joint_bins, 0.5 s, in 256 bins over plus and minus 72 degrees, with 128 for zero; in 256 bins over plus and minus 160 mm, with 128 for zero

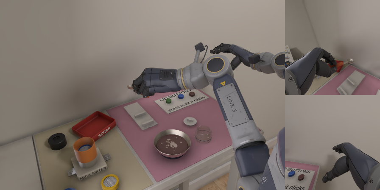R joints -72 10 104 108 41 -38 -24, 540 -310 936, 72 19 -67, 67 -41 61, 96, tips 15 -12 123, 21 106 124, 4 106 125, -13 107 122, -28 104 102. L joints -50 29 14 87 -70 -76 84, 578 43 970, 64 7 -76, -52 -70 -50, 4, tips 15 -37 124, 23 -53 124, 6 -59 125, -10 -43 58, -22 -41 53. Torso joints 575. Base. Camera 87 460 1358, 65 -54 -53, -67 -73 -7

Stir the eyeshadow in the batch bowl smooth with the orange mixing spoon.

128 128 128 128 128 128 128 255 128 128 128 128 128 128 128 128 128 128 128 128 128 128 128 128 138 133 116 133 125 159 0 127 132 130 128 127 128 128 127 129 128 129 128 128 128 128 128 128 128 128
